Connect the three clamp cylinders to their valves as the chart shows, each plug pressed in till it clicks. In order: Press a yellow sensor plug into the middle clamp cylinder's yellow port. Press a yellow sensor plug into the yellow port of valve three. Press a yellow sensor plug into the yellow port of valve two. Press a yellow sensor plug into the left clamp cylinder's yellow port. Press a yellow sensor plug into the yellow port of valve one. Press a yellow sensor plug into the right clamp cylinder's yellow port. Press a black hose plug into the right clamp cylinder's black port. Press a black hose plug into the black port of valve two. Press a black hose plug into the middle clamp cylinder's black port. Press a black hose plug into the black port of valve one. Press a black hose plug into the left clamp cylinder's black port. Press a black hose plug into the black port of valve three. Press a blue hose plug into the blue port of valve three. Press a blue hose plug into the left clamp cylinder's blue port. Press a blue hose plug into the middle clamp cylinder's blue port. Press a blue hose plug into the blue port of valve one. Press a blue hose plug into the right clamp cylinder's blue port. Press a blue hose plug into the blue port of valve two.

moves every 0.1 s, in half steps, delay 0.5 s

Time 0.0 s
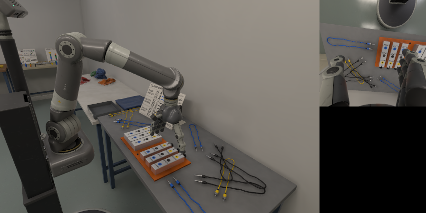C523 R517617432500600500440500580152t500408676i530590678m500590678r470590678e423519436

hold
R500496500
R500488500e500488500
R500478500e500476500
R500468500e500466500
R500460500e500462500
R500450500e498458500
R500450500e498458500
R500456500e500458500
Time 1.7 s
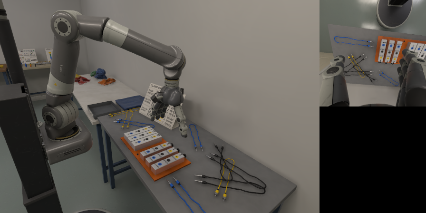C523 R517594432500600500440500580152t500408676i530590678m500590678r470590678e422498436

R500460500e500458500
R500460500e500458500
R500458500e500458500
R500458500e500458500
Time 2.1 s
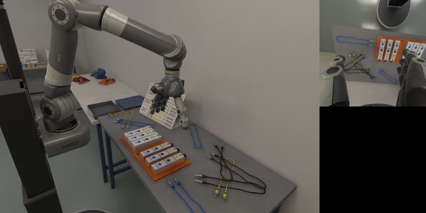C523 R517586432500600500440500580152t500408676i530590678m500590678r470590678e422491436

R500458500e500458500
R500460500e500458500
R500466500e502460500
R500476500e504466499
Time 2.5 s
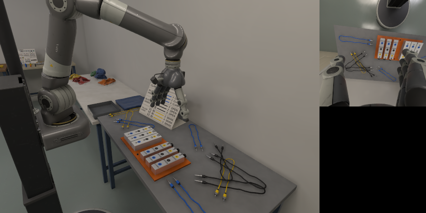C523 R517577432500600500440500580152t500408676i530590678m500590678r470590678e422482436

R500488500e502482500
hold
hold
hold
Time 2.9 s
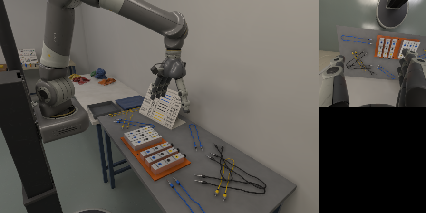C523 R517568432500600500440500580152t500408676i530590678m500590678r470590678e422473436

hold
hold
Ri500502499r500502499
Ri500511495r500511495
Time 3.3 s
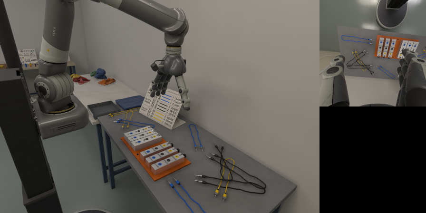C523 R517566432500600500440500580152t500408676i530590678m500590678r470590678e423468436

Ri500517491r500517491
Ri500523487r500523487
Ri500521487r500521487
Ri500519487r500519487
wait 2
Ri500502498r500502498
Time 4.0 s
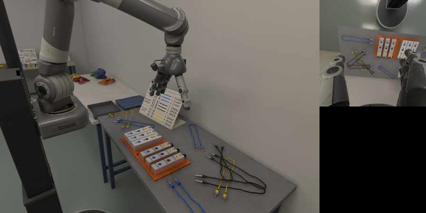C523 R517566432500600500440500580152t500408676i530599674m500590678r470599674e423468436

hold
R502500500500502500500
R504502499500504500500i500503497r500503497
R508506497500508500500
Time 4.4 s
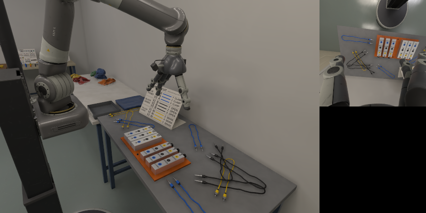C523 R517566432500600500440500580152t500407676i530623659m500590678r470623659e423468436

R512508496498510500500
R514510496498514500500
R515514495498516500500
R519514495498518500500e524510488
R523518494498522500500e528512483
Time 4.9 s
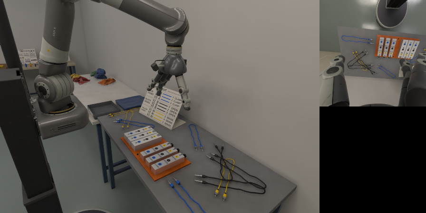C523 R518566431500600500441500581152t500407676i530622659m500590678r470622659e423468436

R525520490498526500500e530512487
R527522492498528500500e533516489
R529526491498530500500e534518486
R531528491498532500500e536520486
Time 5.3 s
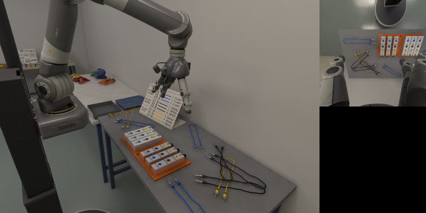C523 R521569430499600499451501587152t500407676i530622659m500590678r470622659e427470435

R533530489498534498500e536520486
R535532488498536498500e536524484
R535536490498538498500e538526482
R535538488498540498500e540528481
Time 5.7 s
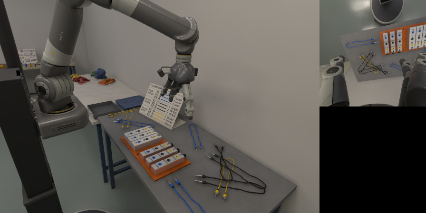C523 R527573429498600497470502595152t500407676i530622659m500590678r470622659e434473432

R537540488498540498500e540530481
R536542486498542498500e539534479
R537544488499544496500e537536480
R535546488499544496500e535536480
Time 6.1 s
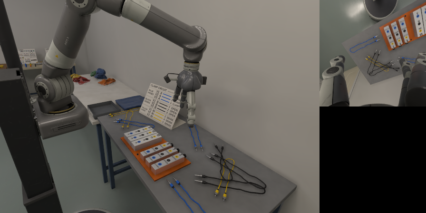C523 R534580426497600496497503600152t500407676i530622659m500590678r470622659e442478429

R534548486497546496500e537538478
R534550486497546496500e537540478
R532550487500546498500e533542478
R530550485500546498500e531542479
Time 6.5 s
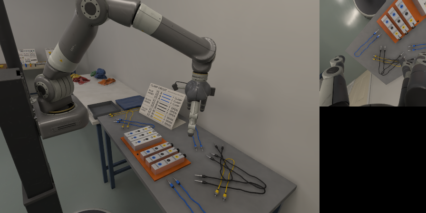C523 R542590423496600496529505595152t500407676i530622659m500590678r470622659e452485424

R528552485499546496500e529542479
R526552486499546496500e525542478
R526550486499546496500e525544478
R524550486499544496500e523542480
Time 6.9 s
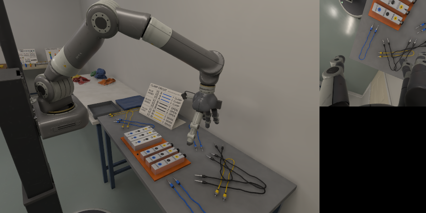C523 R550601420496600496561506579152t500407676i530622659m500590678r470622659e460494420

R520550485500542498500e521542482
R518548487500540498500e518542483
R518546487501540496500e516538483
R516544485499538496500e514536484
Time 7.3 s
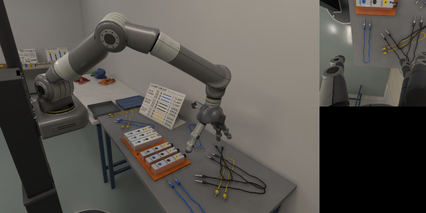C523 R556612417496600497585505552152t500407676i530622659m500590678r470622659e467504415

R512542486500536498500e512536484
R510540488502534498500e512534486
R508536489500530498500e510530488
R509532491500526498500e508528489
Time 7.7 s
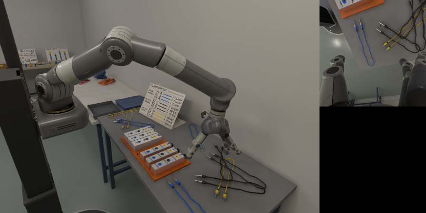C523 R561623414496600498598505521152t500407676i530622659m500590678r470622659e472514411

R507530493500524500500e507528491
R505526493500522500500e505524491
R503522493500518498500
R503516493500514498500
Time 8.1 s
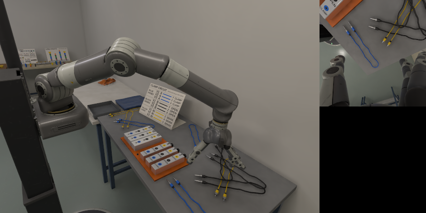C523 R564632411497600499600503493152t500407676i530622659m500590678r470622659e475523408

R501510496500510500500
R502508498500506500500
R500506500
R500502500
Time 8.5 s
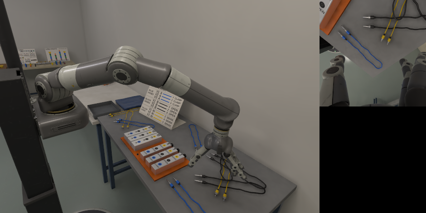C523 R565639409496600500597504475152t500407676i530622659m500590678r470622659e477529406

hold
R500500500500502500500
hold
R500504500t500506500i500502498m500494500r500502498
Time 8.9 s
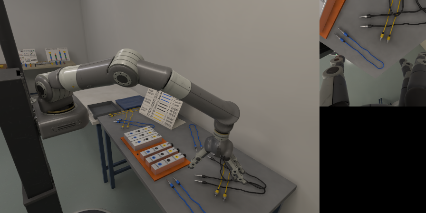C523 R566641408497600500595503469152t500407676i530622659m500590678r470622659e478531406

R504518499502506498500t500512500m500488500
R510536496502512498500t500511500m500489500
R513554492500516498500t500510499i500503497m500490499r500503497e512546496
R511566494500516498500t500508499m500490499
R508572497499514496500t500507500m500489500
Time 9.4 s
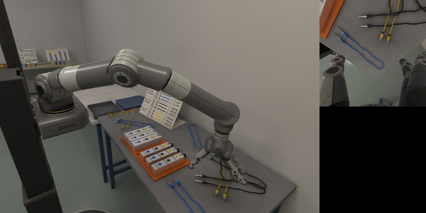C523 R566641408497600500595503468152t500407676i530622659m500590678r470622659e478531406

R504570499499512496500t500506500m500488500
R502560500t500507500m500487500
R502548500500504498500t500507500m500488500
R500536500t500508499m500488500
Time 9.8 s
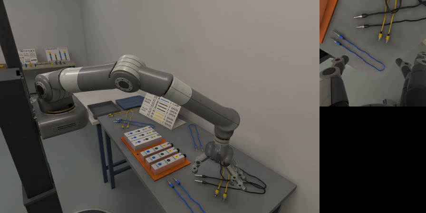C523 R567649407498600501592502461134t500420676i530621660m500577678r470621660e480537406

R498524500t500508499m500488500
R500510500t500509500m500488496
Rt500509500m500488491
Rt500510500m500487484
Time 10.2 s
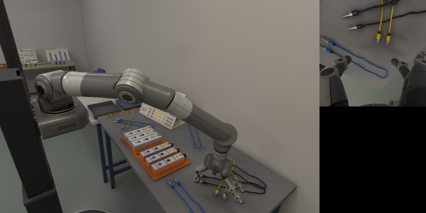C523 R569664407499600501588501453112t500427676i530621660m500563678r470621660e482548407

Rt500510500m500488486
Rt500510500m500489491
Rt500511494m500490496 B505500500
Rt500512489m500494499 B517500500
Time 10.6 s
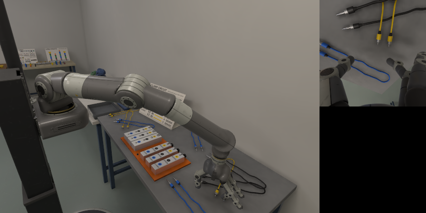C523 R569669407499600501588501452089t500436676i530621660m500548677r470621660e483552407

Rt500512485m500495500 B528500499
Rt500513486m500495500 B530500499
R500502502t500510491m500496500 B521500500
Rt500508496
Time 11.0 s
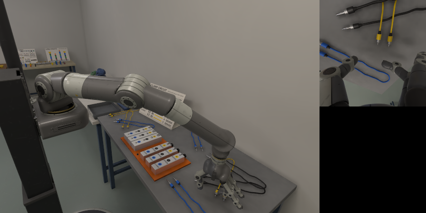C523 R569669407500600501588501452062t500447676i530621660m500532661r470621660e483552407

Rt500506499
Rt500505501
Rt500503501
Rt500503500i500503497m500497499r500503497
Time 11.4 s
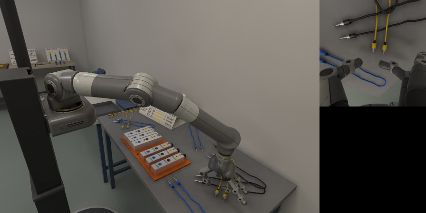C523 R577670413500600501588501452039t500463662i530621660m500525660r470621660e491552413

Rt500502500i500504496m500501500r500504496
Rt500502499i500504497m500498499r500504497
Rt500502500i500505496m500501500r500505496
hold
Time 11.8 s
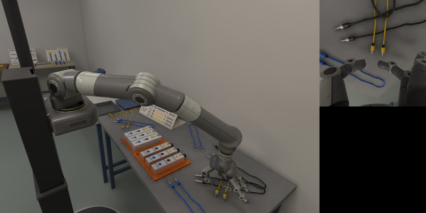C523 R578669413500600501588501452028t500471657i530621660m500522660r470621660e492552414

hold
R504514512500502498500
R512532522498506498500
R515544532498506498500
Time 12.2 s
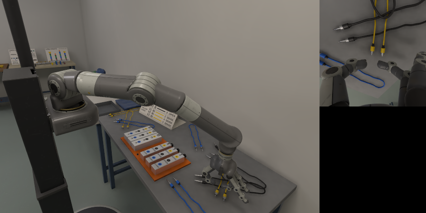C523 R578669414500600501588501452025t500473658i530621661m500522660r470621661e492552414

R517546532497508496500
R512548524497506496500
R509548517497504496500
R506538509
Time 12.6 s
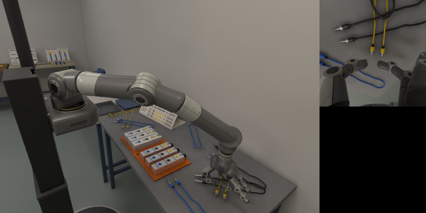C523 R578670415500600501587500451024t500475658i530623658m500522660r470623658e492553415

R501526504
R500512500
R498508498m500501501
hold
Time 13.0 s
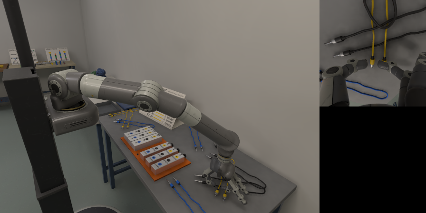C523 R582681421501600499585498447024t500475658i530623658m500522660r470623658e495562421

Rm500502502
R498502498
R498498498
R498492498m500502502
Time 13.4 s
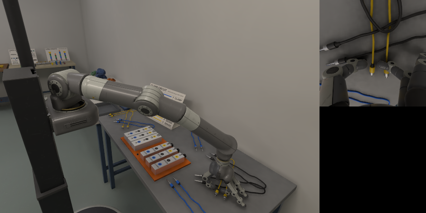C523 R583686422503600498584496446023t500475658i530623658m500521659r470623658e495567424

hold
hold
hold
hold
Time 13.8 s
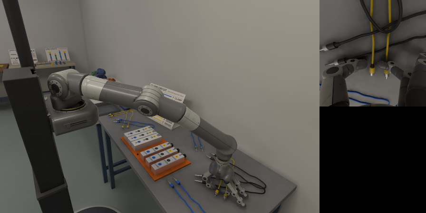C523 R583686422503600498584496446023t500475658i530623658m500522659r470623658e495567424

hold
hold
Rm500501500
hold
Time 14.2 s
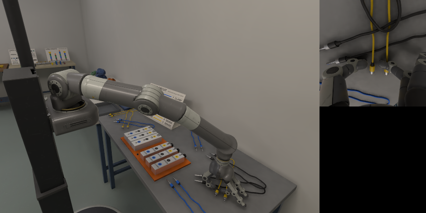C523 R582685422503600498584497446025t500475658i530623658m500523661r470623658e495566423

Rm500500499
hold
hold
R500498500t500502500m500497500
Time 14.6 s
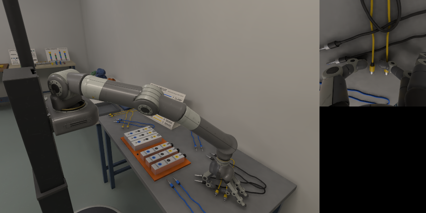C523 R582685422503600498584497446025t500475658i530623658m500523661r470623658e495566423

R500496502t500505500m500495500
hold
Rt500504500m500495500
Rt500503500m500495500
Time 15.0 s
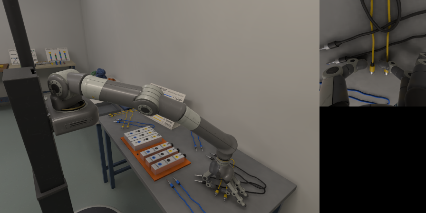C523 R582685422503600498584497446025t500475658i530623658m500523660r470623658e495566423

Rt500503500m500495500
Rt500503500m500495500
Rt500504500m500495500
Rt500504500m500495500
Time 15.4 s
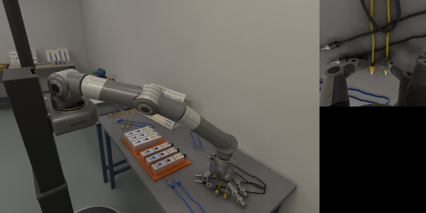C523 R582685422503600498584497446018t500478658i530623658m500519660r470623658e495566423

Rt500504500m500495500
Rt500505500m500496500
R500498500t500502500m500499500
R500488500t500505496i500499500m500490494r500499500
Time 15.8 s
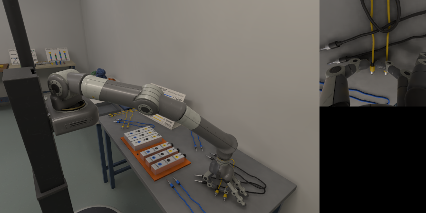C523 R582685422503600498584497446009t500481658i530623658m500514660r470623658e495566423

R500476498t500510492i500496503m500481487r500496503
R500462498t500515489i500493506m500475481r500493506
R498452500i500493505r500493505
R498446500t500516490i500495504m500475482r500494504
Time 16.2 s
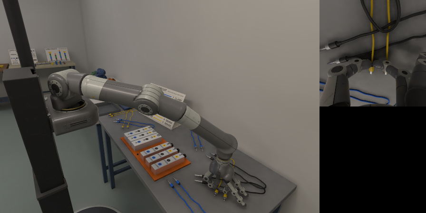C523 R582685422503600498584497446001t500485659i530623658m500510661r470623658e495566423

R498450500i500495504r500495504e496464486
R500458498i500493504r500492505e494472489
R500470498i500496502m500474481r500492505
R500484502i500497502r500495503
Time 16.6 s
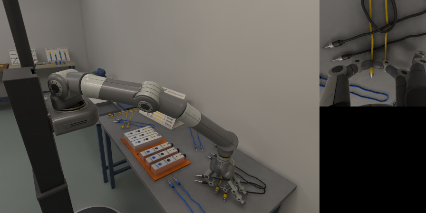C523 R582680422503600498584497446000t500486658i530616664m500508660r470616664e495561422

Ri500494503r500496502
R500498500
Ri500496502r500496502
Ri500496502r500496502
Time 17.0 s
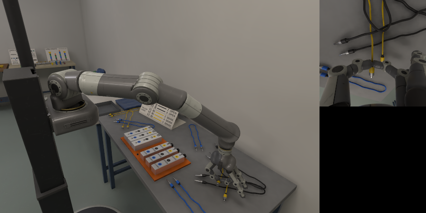C523 R582670422503600498584496446000t500487658i530609669m500509661r470609669e494552420

Ri500495502r500496502
R500494502
R503476506
R508454509i500498501r500498501
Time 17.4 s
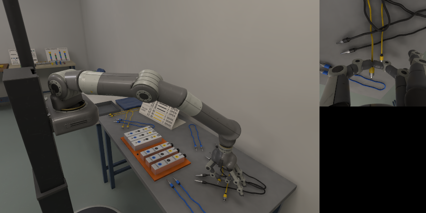C523 R582668422503600498584497446000t500487658i530601673m500508661r470602673e494551420

R510432515
R513416520500502500500
R514404524500502498500
R514398526
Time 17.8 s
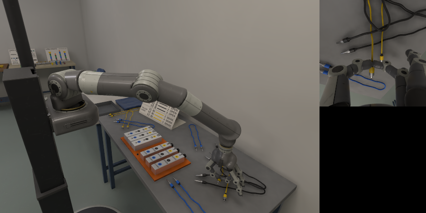C523 R582667422503600498584497446000t500487658i530597675m500508661r470598675e494550420

R517396528498502498500e493454517
R517396528498502498500
R514396526498502498500
R512396522497502496500
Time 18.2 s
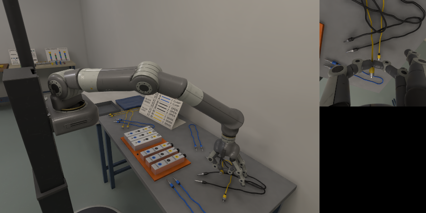C523 R585653425503600498584496446000t500487658i530595676m500508661r470597676e493542422

R509396521499502496500
R508394515499504496500
R507392507499504496500
R505392503499504494500
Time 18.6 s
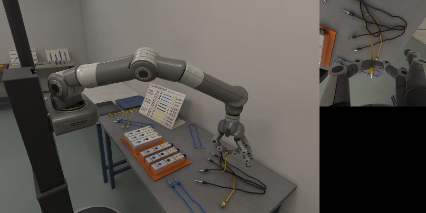C523 R588631431505600496583494445000t500487658i530595676m500508661r470597676e491530426

R502394502499506494500e483464507
R502392502499506494500e483470509
R502394500499504492500e481468509
R500394502500504490500
